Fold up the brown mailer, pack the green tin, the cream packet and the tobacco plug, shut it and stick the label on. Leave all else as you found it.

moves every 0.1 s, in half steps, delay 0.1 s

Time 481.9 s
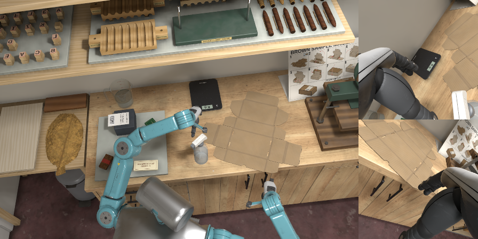C558 R569881387500600500527500596096t515488623i521606624m504606625e588883318 L495843460500600500473500404096t515512623i521394624m504394625e423825424

hold
R500498500
R500494500 L500502500
R500490500e500492502 Le498494502
R500484498e498488500 Le496490501
R500478498e498480498 L500500500e494488501
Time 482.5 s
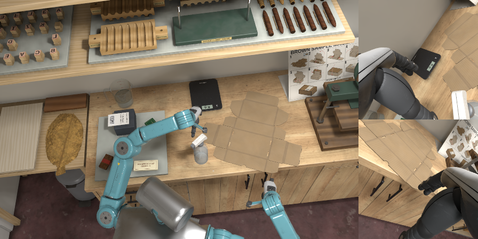C558 R569879387500600500527500596096t515488623i521606624m504606625e588881318 L495843460500600500473500404096t515512623i521394624m504394625e422824424

R498476500e499474496 Le493488503
R500472502e499468496 Le491484502
R500468500e497466493 L500502502e491482502
R500464498e498462491 Le491482502
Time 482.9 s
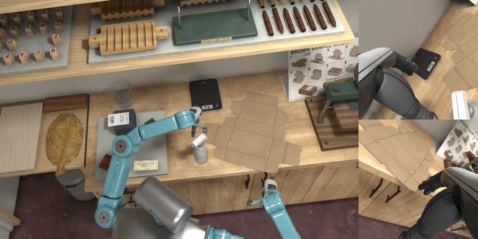C558 R569873386500600500527500596096t515488623i521606624m504606625e588874317 L495843460500600500473500404096t515512623i521394624m504394625e421820424

R500462500e498456491 Le492480500
R500460500e498454491 Le492478500
R500456500e498452489 Le492476500
R500454500e498448489 Le492474500
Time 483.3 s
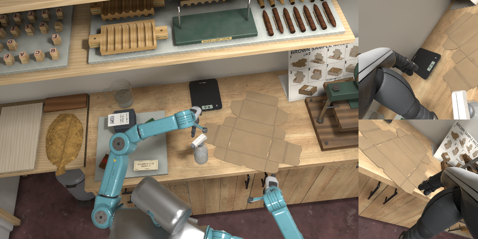C558 R569864386500600500527500596096t515488623i521606624m504606625e588864315 L495843460500600500473500404096t515512623i521394624m504394625e419816424

R500456500e498448489 Le492474500
R500456500e498448489 Le492474498
R500456500e498450491 Le494476499
R500456500e498450491 L500500498e494476499
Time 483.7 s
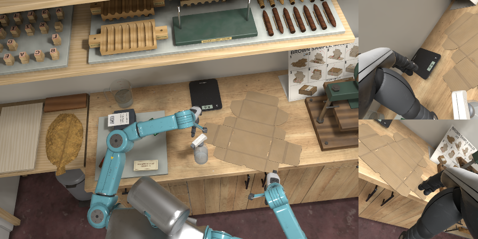C558 R569855386500600500527500596096t515488623i521606624m504606625e587853313 L495843460500600500473500404096t515512623i521394624m504394625e417810424

R500456500e498450491 Le494476499
R500460500e498454491 Le496478499
R500464502e499458494 Le496480499
R500466502e499462494 Le496482499
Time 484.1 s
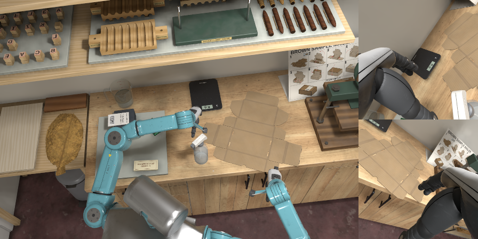C558 R569846386500600500527500596096t515488623i521606624m504606625e587842312 L495843460500600500473500404096t515512623i521394624m504394625e416805424

R500470500e499466496 L500498502e498484500
R500474500e499470496 L500496500e498484498
R500478500e500476498 Le498488498
R500482502e500480498 Le498490500
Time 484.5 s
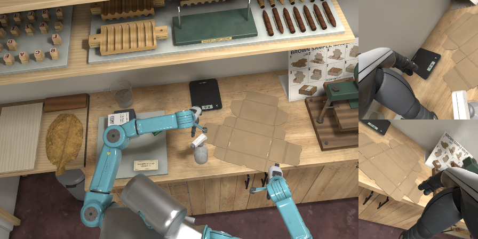C558 R568840386500600500527500596096t515488623i521606624m504606625e587836311 L495843460500600500473500404096t515512623i521394624m504394625e416802423

R500488502
R500492500
hold
hold
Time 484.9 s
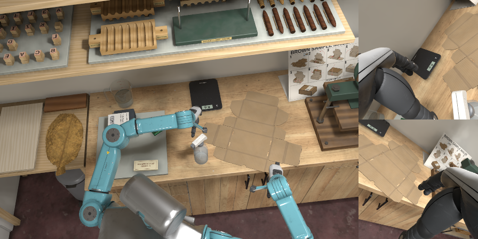C558 R568838386500600500527500596096t515488623i521606624m504606625e587834311 L495843460500600500473500404096t515512623i521394624m504394625e416802424

hold
hold
R500500500 B500499501
B502494503
B505485507
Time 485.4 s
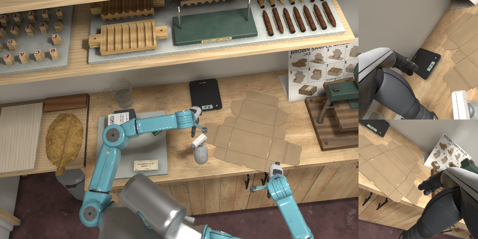C558 R569838387500600500526500597096t515488623i521606624m504606625e588834311 L495843460500600500474500403096t515512623i521394624m504394625e417802423

B508476511
B510468515
B512461519
B515455522
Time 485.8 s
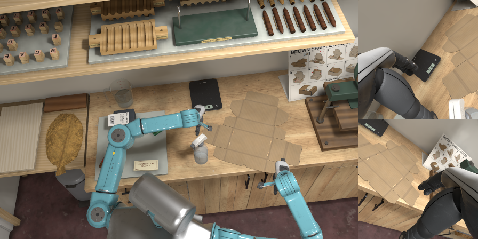C558 R578838392500600500523500597096t515488623i521606624m504606625e602834318 L502843462500600500477500403096t515512623i521394624m504394625e426802422

B517449524
B519444527
B520440529
B521437530
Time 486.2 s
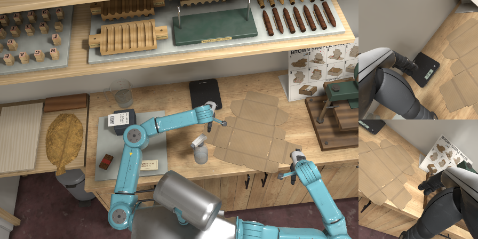C558 R598838403500600500515500599096t515488623i521606624m504606625e628834332 L516843468500600500485500401096t515512623i521394624m504394625e444802422

B522436531
B522436532
B522436531
B521438530
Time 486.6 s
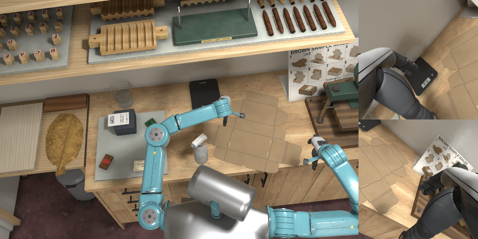C558 R622838422500600500504500600096t515488623i521606624m504606625e657834352 L534843477500600500496500400096t515512623i521394624m504394625e465802423

B520441528
B518445527
B517450524
B515456521
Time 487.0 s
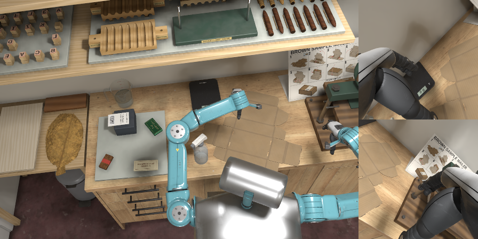C558 R638838436500600500497500600096t515488623i521606624m504606625e681834371 L546843484500600500503500400096t515512623i521394624m504394625e483802426

B512463518
B509470515
B507478511
B504486507
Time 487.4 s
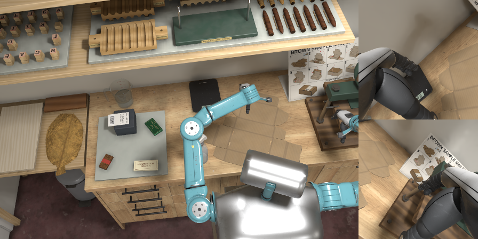C558 R649838446500600500491500600096t515488623i521606624m504606625e693834382 L554843490500600500509500400096t515512623i521394624m504394625e493802428

hold
hold
hold
hold
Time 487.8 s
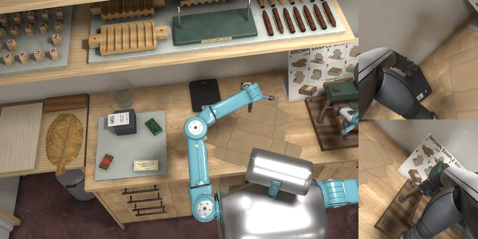C558 R650838447500600500491500600096t515488623i521606624m504606625e694834383 L555843490500600500509500400096t515512623i521394624m504394625e494802428

hold
L491502494500496500500t500498501i500502501m500503500
L475504482500492500500t500492501i500508501m500508500
L453506470500484500500t500489501i500511501m500512500
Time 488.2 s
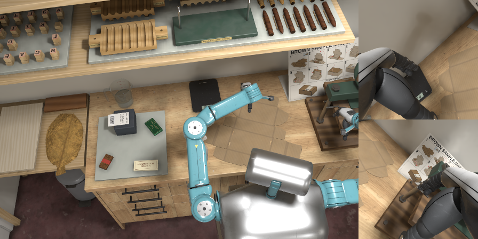C558 R650838448500600500491500600096t515488623i521606624m504606625e694834383 L553843489500600500512500401096t515509624i521398625m504397625e492801428

L437508458500478500500t500488500i500513500m500512500
L425510449500474500500t500488500i500511500m500512500
L418512444500472500500t500497500i500501500m500501500e429492477
L414512443498470502500t500487500i500508500m500505500e434490474
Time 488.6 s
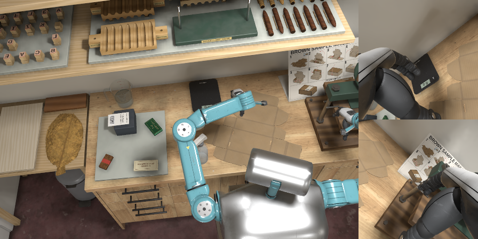C558 R650838448500600500491500600096t515488623i521606624m504606625e694834383 L538845479500600501529501404069t515495624i521411626m504411625e478800424

L414512443498470502500t500495500i500504500m500504500e434496472
L416514441498470502500e437500470
L416514441498470500500t500495500i500503500e438500466
L416512443498470500500t500501500i500501500m500502500
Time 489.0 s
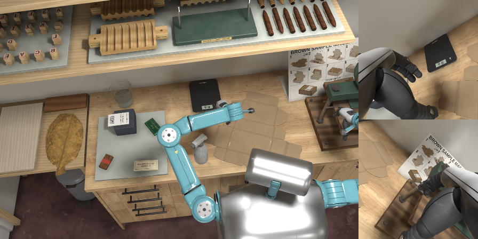C558 R650838448500600500491500600096t515488623i521606624m504606625e694834383 L523848468500600501547500412060t515490624i521415626m504414625e464800418

L416512443498470502500
L419512446498472502500i500499500e448490454
L429512450500474502500e455484454
L447508462500480502500e466494466
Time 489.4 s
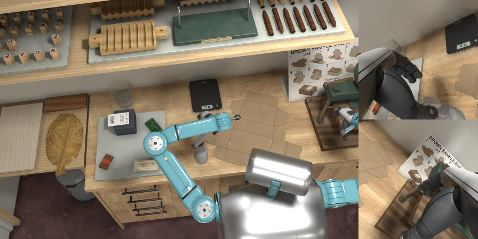C558 R650838448500600500491500600096t515488623i521606624m504606625e694834383 L504851455500600501566501425059t515490624i521416626m504416625e452799408

L466504476498488502500e479502481
L484502490e490498490
Le497500497
hold
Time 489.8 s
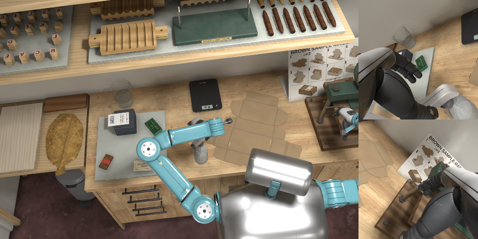C558 R650838448500600500491500600096t515488623i521606624m504606625e694834383 L499851452500600500570500428059t515490624i521416626m504416625e450799406

hold
hold
L500508500t500495500i500505500m500505500
L500518500t500493500i500504500m500502500
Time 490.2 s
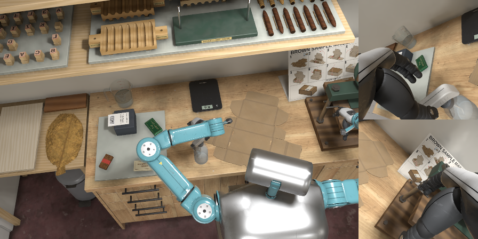C558 R650838448500600500491500600096t515488623i521606624m504606625e694834383 L499852452499600500569500428058t515490624i521417626m504417625e450800406

L498532502t500498500i500501500m500502500
L498544502500498498500t500496500i500503500m500502500
L498550502t500489499i500508499m500505499
L500548502t500498500i500502500m500501500
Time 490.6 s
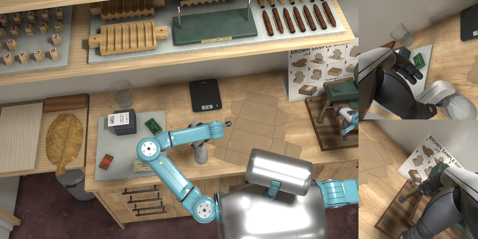C558 R650838448500600500491500600096t515488623i521606624m504606625e694834383 L499860453500600500570500429046t515482624i521423625m504421625e449804407

L500536500t500503500i500498500
L500524500m500499500
hold
L500504500
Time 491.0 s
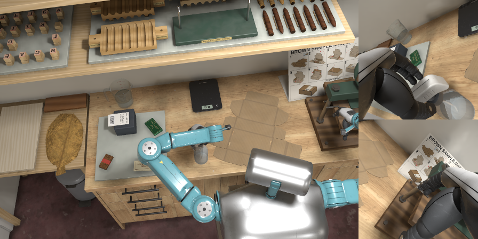C558 R650838448500600500491500600096t515488623i521606624m504606625e694834383 L499866453500600500570500429049t515485624i521421625m504421625e449807409

Lt500501500
Lt500494500i500505500m500505500
hold
Li500505500
Lt500496500i500505500m500504500
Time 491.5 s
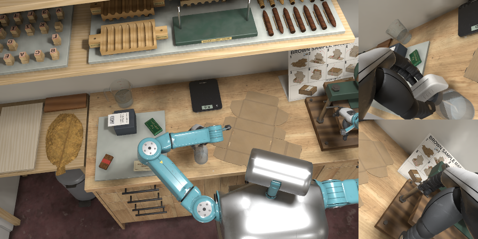C558 R650838448500600500491500600096t515488623i521606624m504606625e694834383 L499866453500600500570500429040t515480624i521426625m504425625e449807409

Lt500496500i500505500m500504500
Lt500496500i500505500m500504500
Lt500496500i500505500m500504500
Lt500496500i500505500m500504500
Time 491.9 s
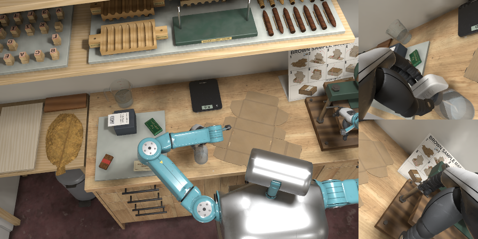C558 R650838448500600500491500600096t515488623i521606624m504606625e694834383 L499866453500600500570500429028t516475624i521433625m504431625e449807409

Lt500496500i500505500m500504500
Lt500496500i500501500m500504500
Lt499495500i500499500m500504500
Lt499495500m500504500
Lt500496499i500505499m500501500
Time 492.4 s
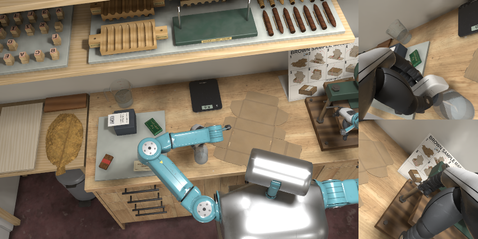C558 R650838448500600500491500600096t515488623i521606624m504606625e694834383 L499866453500600500570500429021t515470625i521434626m504435626e449807409

Lt501487496i500511497m500504498
Lt502478492i499516495m500508497
Lt503475490i499517494m500509496
Li499518494m500510496
hold
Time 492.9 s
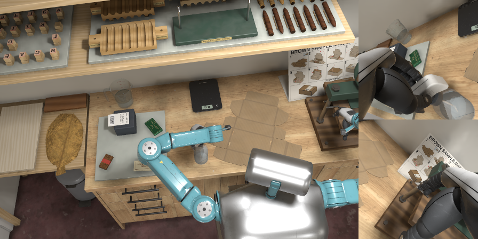C558 R650838448500600500491500600096t515488623i521606624m504606625e694834383 L499866453500600500570500429018t515469624i521436625m504436625e449807409

hold
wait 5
L500492500e504490499
L500484500
L499468504
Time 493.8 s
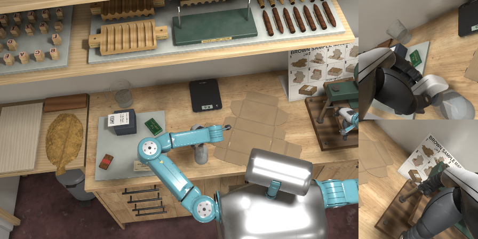C558 R650838448500600500491500600096t515488623i521606624m504606625e694834383 L499865453500600500570500429018t515469624i521436625m504436625e449805408

L495460513
L485464542500508500500
L475480568500516502500
L468492583500518500500
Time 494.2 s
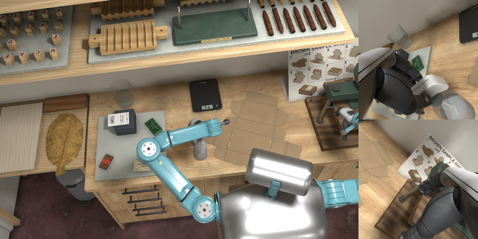C558 R650838448500600500491500600096t515488623i521606624m504606625e694834383 L496858461500600499566500425018t515469624i521436625m504436625e448804407

L468496585502518500500e502504502
L470498584502518500500
L470496584502518500500
L470498586502518500500
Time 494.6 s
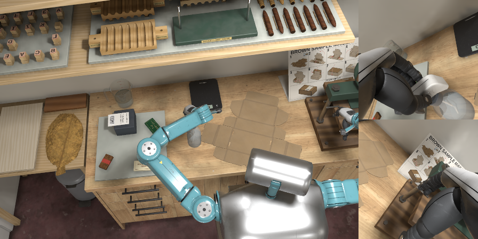C558 R650838448500600500491500600096t515488623i521606624m504606625e694834383 L489858478500600499556499417018t516469624i521436625m504436625e449806408

L469498587502518498500
L470498586502518500500
L470498586502518500500e526506524
L470498586502518500500
